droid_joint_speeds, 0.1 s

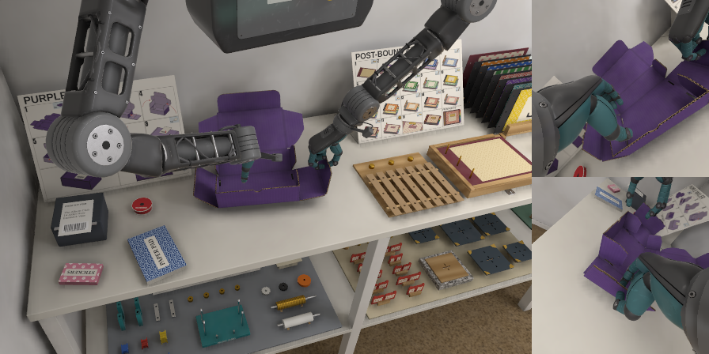R joints -22 62 -68 113 -21 -20 30, 33 -199 77, -5 -10 -99, 37 92 -12, 0, tips 18 36 106, 20 51 107, 7 45 63, -10 43 55. L joints -42 33 -59 113 -73 -46 74, 65 40 141, 16 -1 -99, -89 43 -15, 52, tips 15 -13 124, 21 -80 125, 4 -80 125, -13 -81 122. Torso joints 763. Base. Camera -752 426 908, 66 -36 -66, -46 -89 3

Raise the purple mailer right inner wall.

[0.63, 0.20, -0.42, -0.22, 0.41, 0.56, -0.45, 1.00, 0.000, 0.000, 0.000, 0.000, 0.000, 0.000, 0.000, 0.000, 0.000, 0.000, 0.000, 0.000, 0.05, -0.20, 0.05, 0.01, 0.35, -0.03, -0.20, 0.46, 0.000, 0.000, 0.000, 0.000, 0.000, 0.000, 0.000, 0.000, 0.000, 0.000, 0.000, 0.000, 0.000, 0.000, 0.000, 0.00]
